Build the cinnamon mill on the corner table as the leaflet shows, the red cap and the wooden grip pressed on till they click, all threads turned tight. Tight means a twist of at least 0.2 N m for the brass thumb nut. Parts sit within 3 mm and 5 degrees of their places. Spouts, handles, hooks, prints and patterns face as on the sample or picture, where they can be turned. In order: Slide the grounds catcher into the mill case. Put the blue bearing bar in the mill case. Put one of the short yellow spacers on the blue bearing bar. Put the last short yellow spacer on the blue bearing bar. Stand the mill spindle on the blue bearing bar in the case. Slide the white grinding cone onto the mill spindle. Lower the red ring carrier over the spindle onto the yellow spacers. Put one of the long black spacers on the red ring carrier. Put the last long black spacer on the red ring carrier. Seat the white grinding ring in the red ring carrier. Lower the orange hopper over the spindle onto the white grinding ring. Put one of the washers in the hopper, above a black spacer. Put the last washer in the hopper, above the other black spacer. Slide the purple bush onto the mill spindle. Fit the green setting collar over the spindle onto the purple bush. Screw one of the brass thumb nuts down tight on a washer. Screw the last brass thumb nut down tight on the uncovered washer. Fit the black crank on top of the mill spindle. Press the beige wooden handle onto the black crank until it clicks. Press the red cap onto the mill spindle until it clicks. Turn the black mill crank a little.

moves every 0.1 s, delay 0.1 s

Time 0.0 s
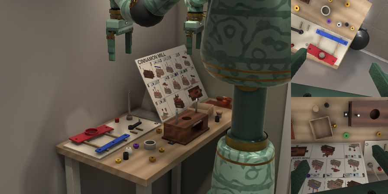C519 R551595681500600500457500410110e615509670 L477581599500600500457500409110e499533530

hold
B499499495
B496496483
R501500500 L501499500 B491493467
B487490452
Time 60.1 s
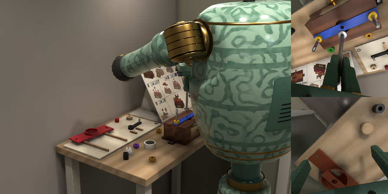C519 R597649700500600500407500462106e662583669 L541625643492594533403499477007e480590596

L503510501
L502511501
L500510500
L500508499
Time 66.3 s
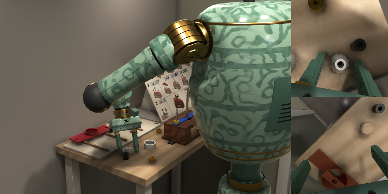C519 R597649700500600500407500462106e662583669 L483672598516591461407500464050e461602551

L500500500500500500460
L500500500500500501490
L500500500500500500490
L500500499500500500490
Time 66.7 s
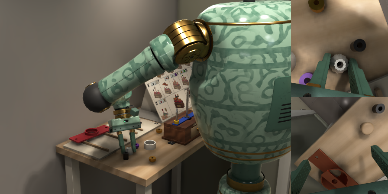C519 R597649700500600500407500462106e662583669 L483672598515591461407500463031e461602551

L500499500
L502492501500499500500
L505483504501498500500
L514474512500494500500
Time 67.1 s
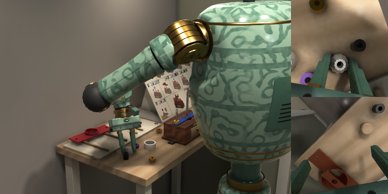C519 R597649700500600500407500462106e662583669 L483671598516591461407500462031e461601551

L524467521500491500500
L530465527500490500500
L532465529500489499500e502490527
L532466528500489499500e504491529
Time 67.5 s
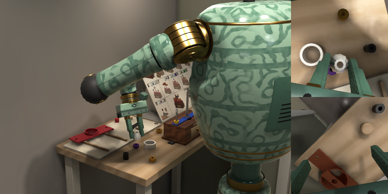C519 R597649700500600500407500462106e662583669 L493658606519591464412499452031e459596558

L532467528500489500500
L533467529500489499500
L533467530500489499500
L532467530500489500500
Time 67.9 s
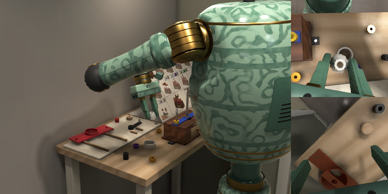C519 R597649700500600500407500462106e662583669 L507643619526591467422500438031e461590572

L532467529500489500500e512485531
L533467529500488499500e514486529
L533468529500489499500e515484529
L532470530501489500500e517483529
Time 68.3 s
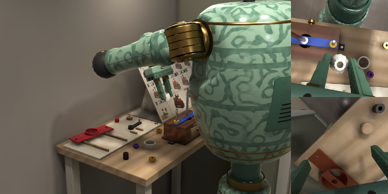C519 R597649700500600500407500462106e662583669 L522628632531591472434499425031e466583586

L530474528501490500500e518484526
L523483521501493500500e516489519
L515493514501495499500
L507498506
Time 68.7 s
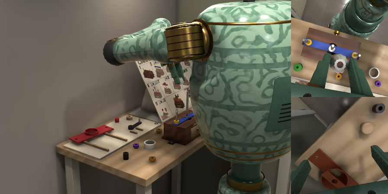C519 R598649700500600500407500462106e662583669 L535617644534591477445499416031e474576597

L502499501500499500500
hold
hold
L501500499500502500500
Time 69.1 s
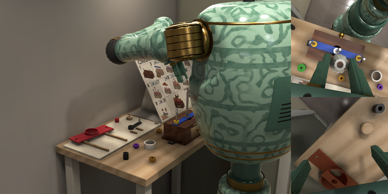C519 R597649700500600500407500462106e662583669 L537617646536591478448500415031e476576599

L503501497500504500500
L506501495500508500500
L509502494500512500500
L509503494500513500500
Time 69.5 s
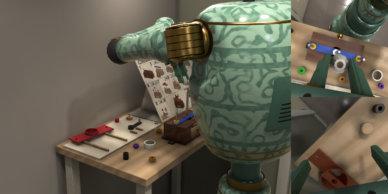C519 R597649700500600500407500462106e662583669 L538617645534591475442500419031e477576600

L509503494500512500500
L506503496500509500500
L503503498500505500500
L500506499500502500500
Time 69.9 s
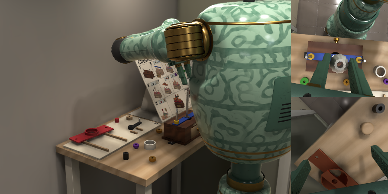C519 R597649700500600500407500462106e662583669 L542619643529591470428500430031e480576602

L500509499
L500508499
L500507500
L500508499e503509499
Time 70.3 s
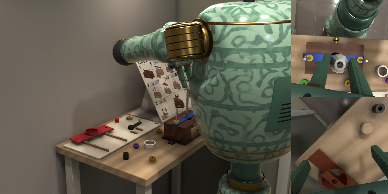C519 R597649700500600500407500462106e662583669 L542622642529591469427500432031e481578602

L500510499
L500509500
L500505500
hold
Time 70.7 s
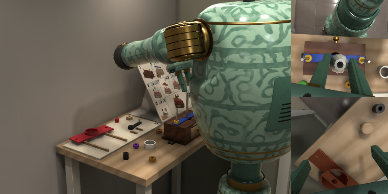C519 R597649700500600500407500462106e662583669 L542626642529591469427500431031e482582601

hold
hold
L500507499500503500500
L500515499500505500500
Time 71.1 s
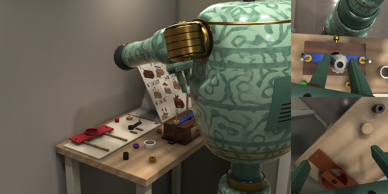C519 R597649700500600500407500462106e662583669 L542627642528591469427500432031e482582601

L500523499500505500500
L499529499500505501500
L500534499500505500500e512523496
L500535500501505500500e513524496
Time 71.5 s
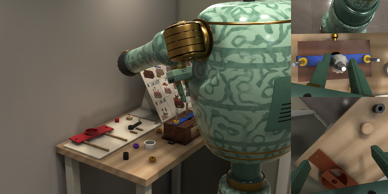C519 R597649700500600500407500462106e662583669 L541638642525591466421499438031e485587601

L500531500501506500500e512519497
L500524500501506500500
L500516500500505500500
L500510500500504501500
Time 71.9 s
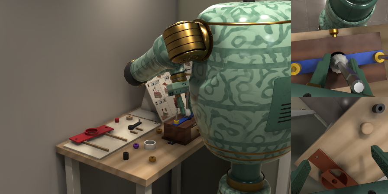C519 R597649700500600500407500462106e662583669 L542651642523591465416500445031e491596600

L500504499500503501500
L500502499
hold
hold
L500502499501500500540
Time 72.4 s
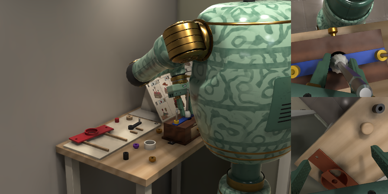C519 R597649700500600500407500462106e662583669 L542652642521591464414499448031e492596600

L500502499501500500540
L500502499500500500540
L500499500500500500512
hold
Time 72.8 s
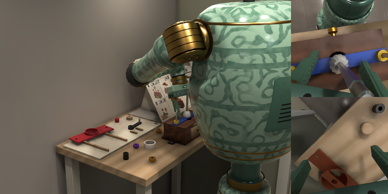C519 R597649700500600500407500462106e662583669 L542653642521591464414500448072e492597600

hold
L500496500
L500488500
L499477499500499500500
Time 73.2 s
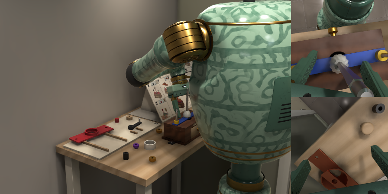C519 R597649700500600500407500462106e662583669 L542652642521591464414500448076e492597600

L498466499500497500500
L492469500501493501500
L481485501502488502500
L474498502503484502500e479502484
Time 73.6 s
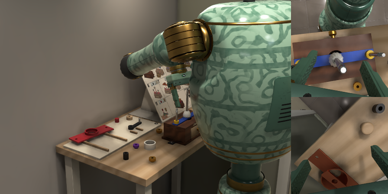C519 R598649700500600500407500462106e662583669 L540640643522591466417500444076e486589601

L472502502503483502500e480505481
L472504502503483503500e481503482
L473505502502482504500e483502483
L473505502502482503500
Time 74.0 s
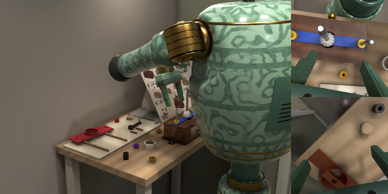C519 R597649700500600500407500462106e662583669 L528641644526594477434500425076e477590593

L472505502502483503500
L472506501502483504500
L472506501502483504500
L472506501502483504500
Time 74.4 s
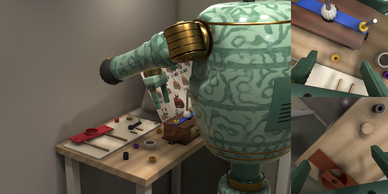C519 R597649700500600500407500462106e662583669 L515643645526596487457499410076e470590586

L472506502501483504500
L472506502501483504500
L472506501501483505500
L471506501501482505500
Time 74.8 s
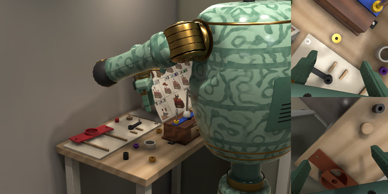C519 R597649700500600500407500462106e662583669 L503646646523597496483500402076e465590580

L472506501500482504500
L471506500500483504500
L471506501500483504500
L472506501499483504500
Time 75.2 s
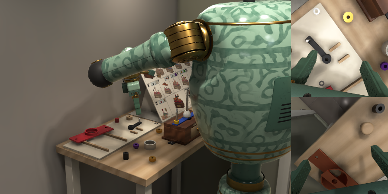C519 R597649700500600500407500462106e662583669 L490649646516599501510500401076e462589575

L472506500499483504500
L471506500499483505500
L471507500499483504500
L472507500498483504500
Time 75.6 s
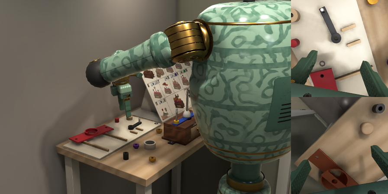C519 R597649700500600500407500462106e662583669 L477652647509599503536500407076e461589574

L473508500498483504500
L474508500498483504500
L474509499498483504500
L479509499498486503500
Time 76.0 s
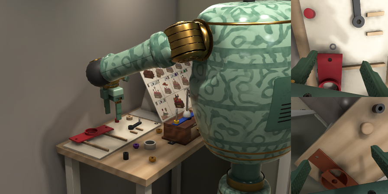C519 R597649700500600500407500462106e662583669 L464656647503600502560499420076e461588574

L487508500499491502500
L495505500500495501500
L499502499500498501500
hold
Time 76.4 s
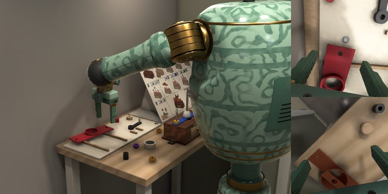C519 R597649700500600500407500462106e662583669 L458659647500600500572500430076e462589576

hold
hold
L500505500
L500510500
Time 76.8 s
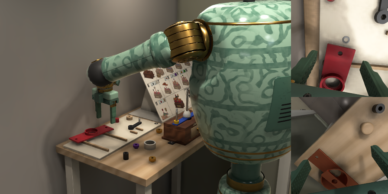C519 R597649700500600500407500462106e662583669 L458660647500600500572500430076e462589576

L501514499
L501516499
L501514500
L500510499
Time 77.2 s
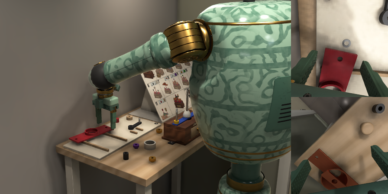C519 R597649700500600500407500462106e662583669 L458666647500600500572500430076e465592577

L500505499
hold
hold
L501499500500500500460
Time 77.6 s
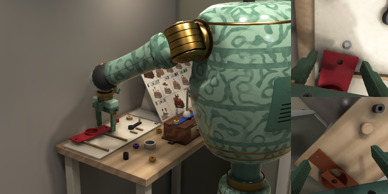C519 R597649700500600500407500462106e662583669 L458668647500600500572500430076e466593577

L500500500500500500460
L500500500500500500460
L500500500500500500490
L500500500500500500490
L500500500500500500490
L500499500
L501495499500502500500
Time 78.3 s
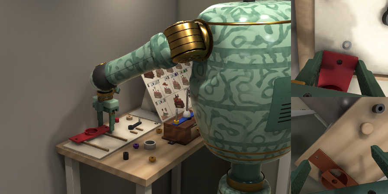C519 R597649700500600500407500462106e662583669 L458668647500600500572500431058e466593578

L502489499500504500500
L505486498500509500500
L510485497500515500500
L513485496499518500500
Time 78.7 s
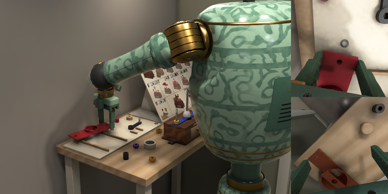C519 R597649700500600500407500462106e662583669 L459665647500600500566500425058e464592576

L513486496499518500500
L514487496500518500500
L515487496500518500500
L515487496499518500500
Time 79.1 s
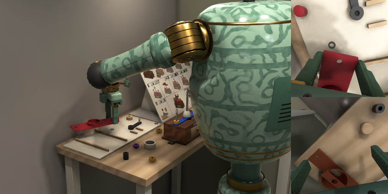C519 R597649700500600500407500462106e662583669 L465659645500600500543500410058e462590573

L515487496499518500500
L516487496500519500500
L515488495500519500500
L515488495500518500500
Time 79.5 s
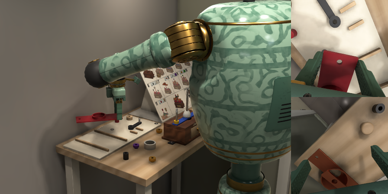C519 R597649700500600500407500462106e662583669 L472653643500600500515500401058e460588572

L515488496500518500500
L515488496499518501500
L515488496499518501500
L516488496500518500500
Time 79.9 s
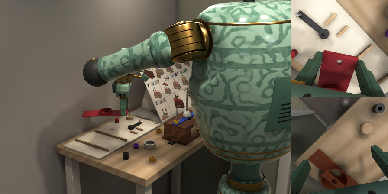C519 R597649700500600500407500462106e662583669 L479648641500600500483500401058e459586572

L516489495500518500500
L515489495500518500500
L516488496500518500500
L515488496500518501500
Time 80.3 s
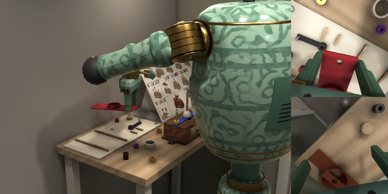C519 R597649700500600500407500462106e662583669 L486644640500600500460500409058e459585572

L516488496500518500500
L516488495500518500500e502500503
L516489495500518500500
L515489496500518500500
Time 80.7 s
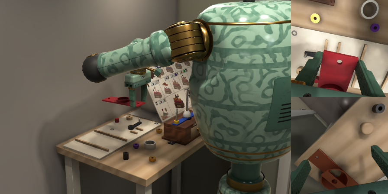C519 R597649700500600500407500462106e662583669 L492638638500600500435500424058e459584573

L515488496500518501500
L516488496500518501500
L515489496500518500500
L516489495500518500500
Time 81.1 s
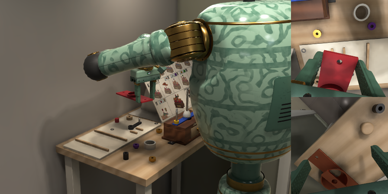C519 R597649700500600500407500462106e662583669 L499634636500600500416500445058e459583575

L516488495500518500500
L515488496500518500500
L515488496500518500500
L516489496501518500500e504500507
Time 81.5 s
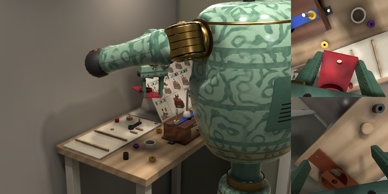C519 R597649700500600500407500462106e662583669 L506629634500600499404500471058e460581578

L516489496501518500500
L516489495500518500500
L516489495500518500500
L517490496500518500500
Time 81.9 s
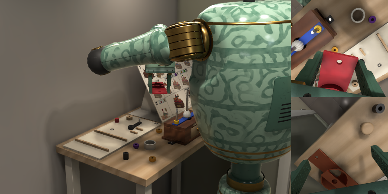C519 R597649700500600500407500462106e662583669 L513624632500600500400500499058e462580582

L517490496501518500500
L517491495501518500500e507501509
L517492495500518500500
L518493495500518500500
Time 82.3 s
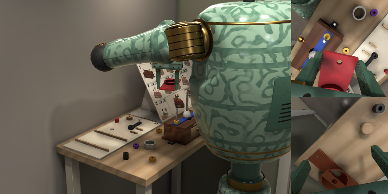C519 R597649700500600500407500462106e662583669 L521620630500600500404500527058e464579586

L518496495501518500500
L515504496501517499500
L510513497500516499500
L505526498500509500500e509529494
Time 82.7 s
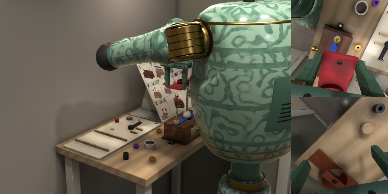C519 R598649700500600500407500462106e662583669 L528620628500600500415500553058e468580590

L501536499e509537488
L500532500501500500500
L500521500
L501510499
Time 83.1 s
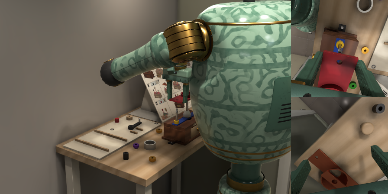C519 R597649700500600500407500462106e662583669 L529633628500600500420500560058e472593586

hold
hold
hold
L500501500
L500503501
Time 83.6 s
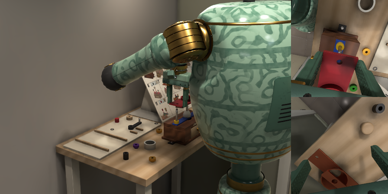C519 R597649700500600500407500462106e662583669 L529636628500600500420500560058e472595585

L500504501
L500504500
L500504499
L500506499
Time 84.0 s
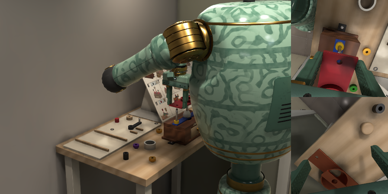C519 R597649700500600500407500462106e662583669 L529637628500600501420500560058e473597584

L500510499499501501500
L500513499
L500514499
L500515499e506513493
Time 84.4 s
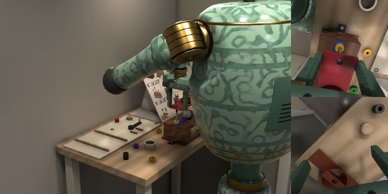C519 R598649700500600500407500462106e662583669 L529640628500600501420499560058e474598583

hold
hold
hold
L500507499
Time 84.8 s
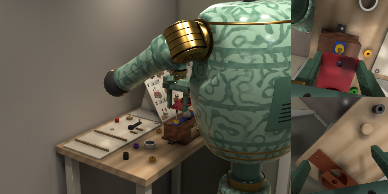C519 R598649700500600500407500462106e662583669 L529641628499600501420499560058e474600583

L500504499
L500500499
L500497499
L499496498
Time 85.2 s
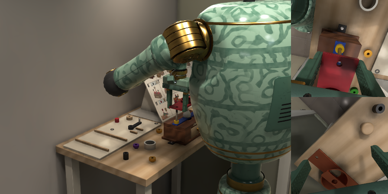C519 R597649700500600500407500462106e662583669 L529641628500600500420499560058e474599583

hold
L499499499
L499501499
L500504499
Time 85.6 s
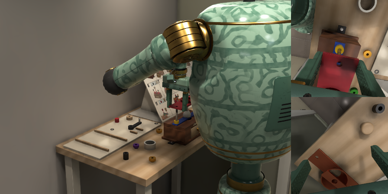C519 R597649700500600500407500462106e662583669 L529640628499600500420499560058e474598583

L501506500
L500507500
L500508500
L500507500
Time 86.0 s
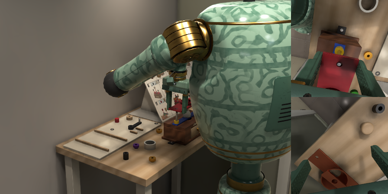C519 R597649700500600500407500462106e662583669 L529643628499600500420500560058e474600582

L500505499
L500503499
hold
hold
L501499499
